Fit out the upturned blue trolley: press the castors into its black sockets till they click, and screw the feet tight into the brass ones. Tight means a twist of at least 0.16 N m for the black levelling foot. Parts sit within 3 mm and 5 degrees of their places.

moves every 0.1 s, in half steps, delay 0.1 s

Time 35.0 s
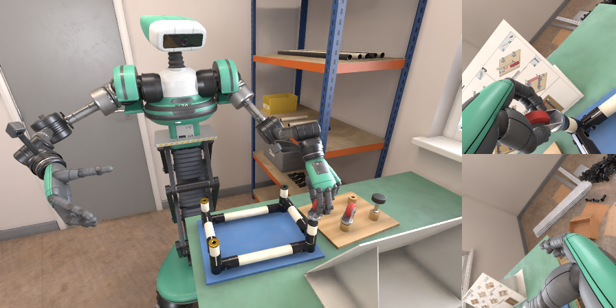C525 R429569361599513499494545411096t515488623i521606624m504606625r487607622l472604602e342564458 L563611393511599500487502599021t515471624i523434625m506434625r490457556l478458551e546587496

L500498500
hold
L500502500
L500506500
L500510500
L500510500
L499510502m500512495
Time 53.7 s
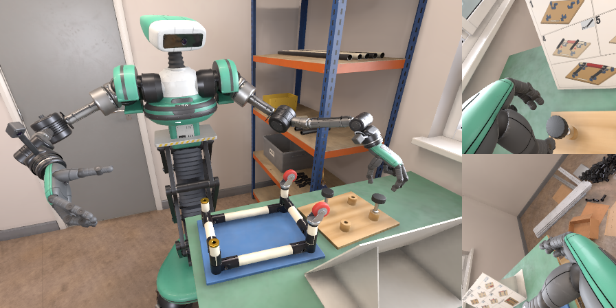C525 R429569361599513499494545411096t515488623i521606624m504606625r487607622l472604602e342564458 L629614424499600500424500565054t515488624i523419625m506419625r490460566l479461559e559578506

L502516501
L503534502
L502546501
L503548502
L502538501
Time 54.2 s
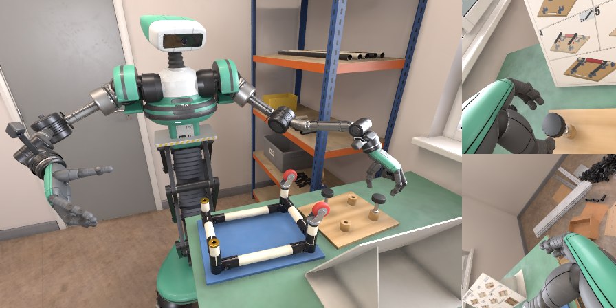C525 R429570361599513499494545411096t515488623i521606624m504606625r487607622l472604602e342564458 L629620425500600500424500565054t515488624i523419625m506419625r490460566l479461559e559580506

L499526502
L500520500
L500518500
hold
L500502500
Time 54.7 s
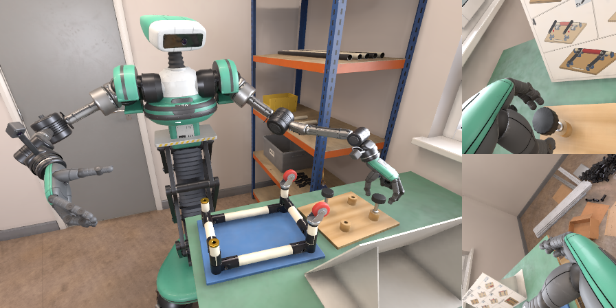C525 R429569361599513499494545411096t515488623i521606624m504606625r487607622l472604602e342564458 L629628425500600500424500565054t515488624i523419625m506419625r490460566l479461559e558581506

hold
Lt500494500i500506500m500505500
Lt500488500i500511500m500510500
Lt500488500i500512500m500511500
Lt500490500i500507500m500510500
Lt501496499i500501499m500499500
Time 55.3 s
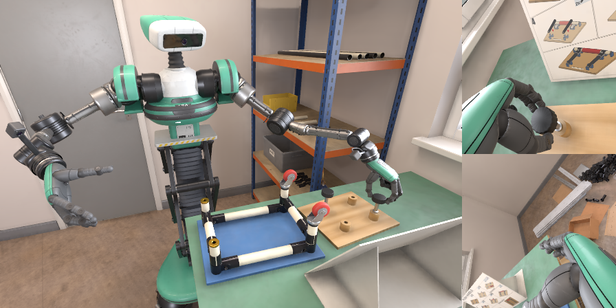C525 R429569361599513499494545411096t515488623i521606624m504606625r487607622l472604602e342564458 L629628425500600500424500565037t515480624i524427625m506428625r490460566l479461559e557581506

Lt502485496i499506498m500502498r500500497l500500498
Lt502479494i499509497m500506497
Lt502482495i499511498r500500497l501500497
Lt501481495i498515497m500511497r500500497
Lr500500497l501499498
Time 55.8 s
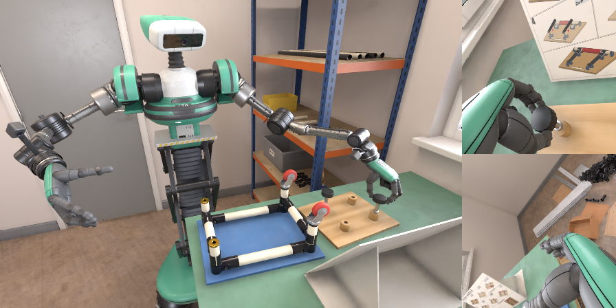C525 R429570361599513499494545411096t515488623i521606624m504606625r487607622l472604602e342564458 L629628425500600500424500565034t515476623i524427625m506428624r490460563l479461557e557581506

Lt501484496i498512497m500508498r500500497l500500498
Li499511498r500500497l500500498
Ll500500498
L499492502r500499497l500499498
L499480502
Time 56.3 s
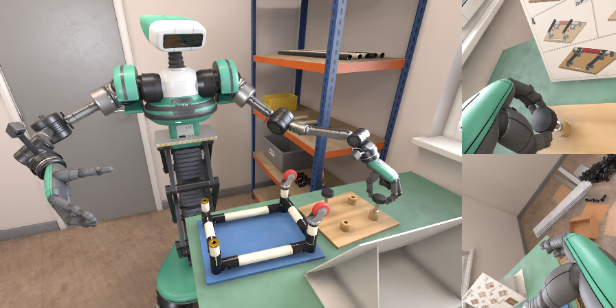C525 R429570361599513499494545411096t515488623i521606624m504606625r487607622l472604602e342564458 L629628425500600500424500565034t515477624i524428625m506429624r490460559l479460553e557581506

L497464500500500497500
L496448499496502495500t502483496m500507498r499499499l500499499
L487432498491504491500t502482496
L474414496484504484500t503479495i498513497m500509498r499499499l500499499
L459404492481506479500t503476494i498514497m500510497r500499499
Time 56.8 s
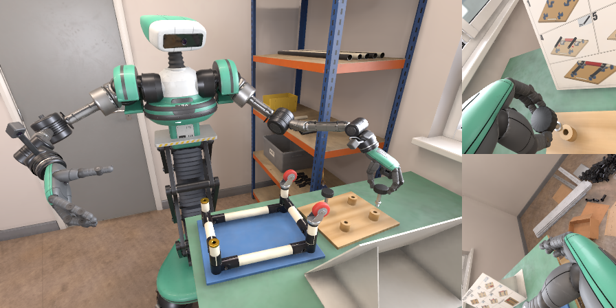C525 R429570361599513499494545411096t515488623i521606624m504606625r487607622l472604602e342564458 L628616424505600495425507566034t515477624i524428625m506429624r490458557l478459552e558582509

L448404490480508476500t503475493i498515497
L437408484481508479500r500499499
L430416481481508482500i498515496m500510496
L423424477482508484500
L417432475482510487500
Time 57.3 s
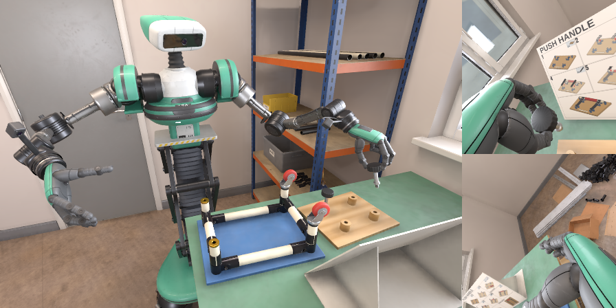C525 R429569361599513499494545411096t515488623i521606624m504606625r487607622l472604602e342564458 L614592420523595477433533567033t515477624i524428626m506430624r490457556l478458551e557587519

L411438473484510491500
L408444473486510495500
L405450471490508497500
L405458468491508499500
L403466467493510503500
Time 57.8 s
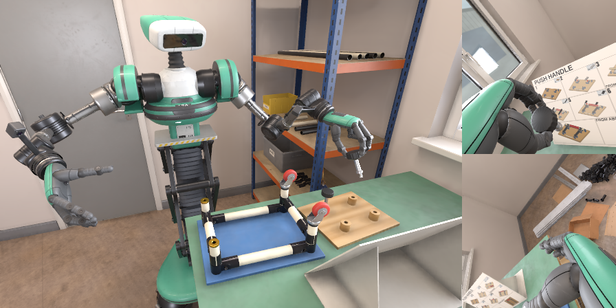C525 R429569361599513499494545411096t515488623i521606624m504606625r487607622l472604602e342564458 L590577412527589464441545566033t515478624i524429625m506430624r490457556l478458551e553591517

L400470468496510505500
L399474466498510506500
L399480466498510506500e479498458
L397486465498510506500
L397490465498510506500
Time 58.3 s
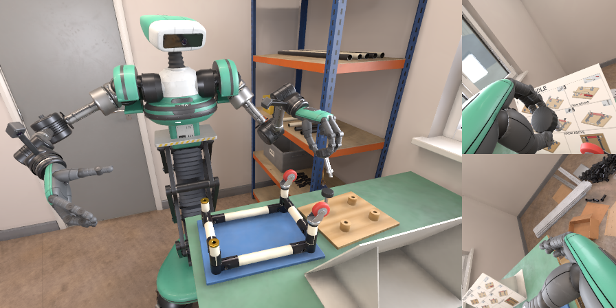C525 R429569361599513499494545411096t515488623i521606624m504606625r487607622l472604602e342564458 L564570403520589458445545570033t515478624i524429625m506430624r490457556l478458551e547592507

L397496465499510509500
L398500464501510508500
L398506464504510508500
L398508464507510507500
L398514464510508510500
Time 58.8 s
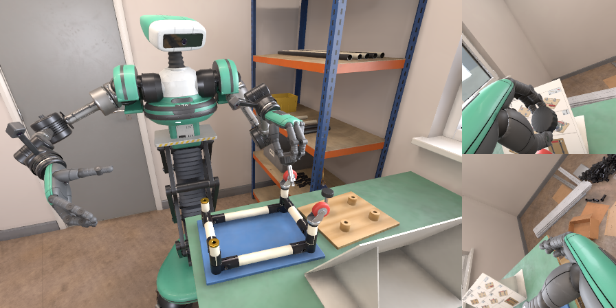C525 R429570361599513499494545411096t515488623i521606624m504606625r487607622l472604602e342564458 L537570393511590458448541575033t515478624i524429625m506430624r490457556l478458551e538593495

L398520464513508509500
L401526463517510507500e468474452
L401530463521510505500e491456451
L405538464524508505500e502444450
L410546465526508504500e496440448
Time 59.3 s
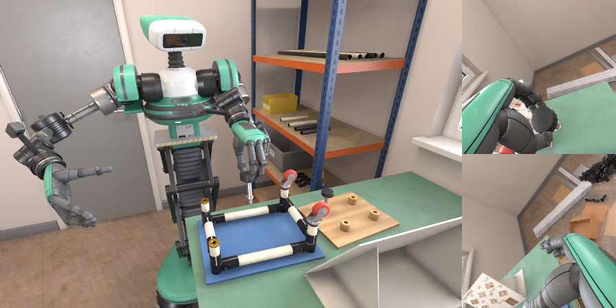C525 R429569361599513499494545411096t515488623i521606624m504606625r487607622l472604602e342564458 L510577384502596472452526584033t515478624i524429625m506430624r490457556l478458551e529587482

L416556466529508504500e489440450
L425562468529508501500e473448456
L440558474526506501500e460466466
L456548483519504501500e460482476
L473532490512504501500
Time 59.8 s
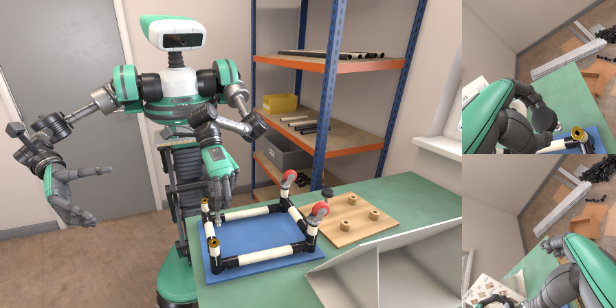C525 R429569361599513499494545411096t515488623i521606624m504606625r487607622l472604602e342564458 L491592376500600496457504590033t515478624i524429625m506430624r490457556l478458551e523574470

hold
hold
L502498501
hold
L500508500
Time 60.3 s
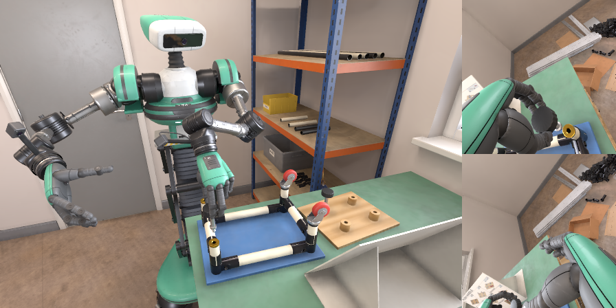C525 R429569361599513499494545411096t515488623i521606624m504606625r487607622l472604602e342564458 L488595376500600499458501591033t515478624i524429625m506430624r490457556l478458551e520573469

L500520500499498502500
L502530501499498504500
L500530503499500504500t504474492m499509497
L500526503
L500522500
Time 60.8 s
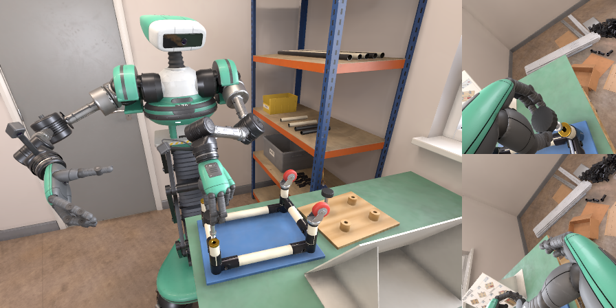C525 R429570361599513499494545411096t515488623i521606624m504606625r487607622l472604602e342564458 L488601376498600499458500591033t515477624i524429625m506430624r490457556l478458551e520576470

L500518500
L500514500
L500512500
L500512500
L499510502498518499500
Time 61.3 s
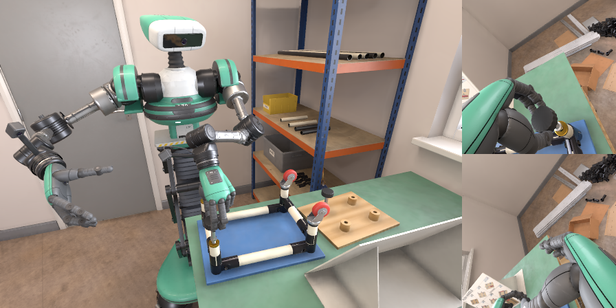C525 R429570361599513499494545411096t515488623i521606624m504606625r487607622l472604602e342564458 L488605376498600499458500591033t516477624i524428625m505430624r490457556l478458551e520578472

L502504501498550499500
L501502498498576499500
L501502498498584499500t502475493i498515496m501508498
L500500500497586500500
L500500500497586500500
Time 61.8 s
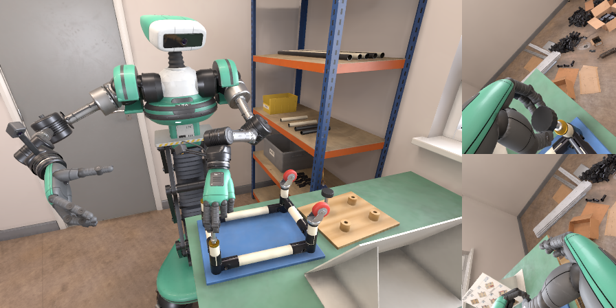C525 R429569361599513499494545411096t515488623i521606624m504606625r487607622l472604602e342564458 L488606376498600499510501600033t516477624i524428625m506430624r490457556l478458551e527578475

L500500500498584499500
L502500501497584498500
L500498500497568500500
L500494503499536502500
L500490503t501476493i498516496m500510497
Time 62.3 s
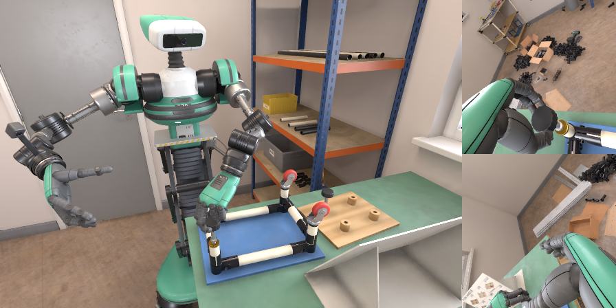C525 R429570361599513499494545411096t515488623i521606624m504606625r487607622l472604602e342564458 L488606375498600499570503571033t516477624i524428625m506430625r490457556l478458551e528573472

L500486503
L500484503
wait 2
L499482502t500488497i499509498m500505498
L499478502t500501500i500501500m500501500
L500476500498500499500i500499500m500499500
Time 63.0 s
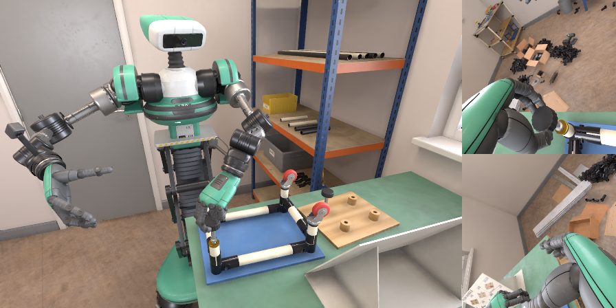C525 R429570361599513499494545411096t515488623i521606624m504606625r487607622l472604602e342564458 L488606375498600499571502570034t516477624i524427625m506429625r490457556l478458551e528572471

L504482498500500497500t500501500i500498500m500498500
L513496489502498497500t500502500i500497500m500497500r500500501
L523502475502498497500t500503500i500499500m500497500r500501502l500500503
L533500465r500502506l500501504
L533500465t499501500r500501504l501502506
